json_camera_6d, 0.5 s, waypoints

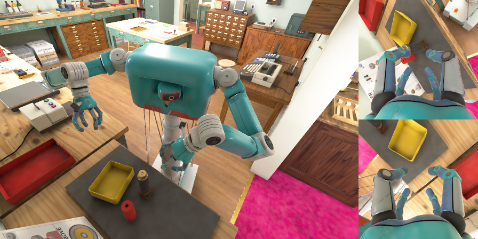R -365 25 683, 7 93 37, -84 -15 53, 58, tips 0 -36 123, 35 0 123, 0 35 123, -35 0 123. L -38 147 589, -59 55 60, 46 -38 80, 46, tips 0 30 123, 29 0 123, 0 -29 123, -29 0 123. Base. Camera 1595, 5 -74 -67
{"right": {"position": [-0.365, 0.025, 0.683], "rotation": [-0.543, 0.345, -0.766, -0.837, -0.151, 0.526], "gripper": 0.058, "thumb": [0.000, -0.036, 0.123], "index": [0.035, 0.000, 0.123], "middle": [0.000, 0.035, 0.123], "ring": [-0.035, 0.000, 0.123]}, "left": {"position": [-0.038, 0.147, 0.589], "rotation": [-0.665, -0.746, 0.033, 0.463, -0.378, 0.802], "gripper": 0.046, "thumb": [0.000, 0.030, 0.123], "index": [0.029, 0.000, 0.123], "middle": [0.000, -0.029, 0.123], "ring": [-0.029, 0.000, 0.123]}, "base": [0.000, 0.000, 0.000]}

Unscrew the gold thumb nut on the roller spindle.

{"right": {"position": [-0.410, 0.027, 0.681], "rotation": [-0.844, 0.085, -0.530, -0.521, -0.367, 0.771], "gripper": 0.058, "thumb": [0.000, -0.036, 0.123], "index": [0.036, 0.000, 0.124], "middle": [0.000, 0.035, 0.124], "ring": [-0.035, 0.000, 0.124]}, "left": {"position": [-0.121, 0.133, 0.571], "rotation": [-0.603, -0.637, 0.480, 0.779, -0.340, 0.527], "gripper": 0.046, "thumb": [0.000, 0.030, 0.123], "index": [0.030, 0.000, 0.123], "middle": [0.000, -0.030, 0.123], "ring": [-0.030, 0.000, 0.123]}, "base": [0.000, 0.000, 0.001]}
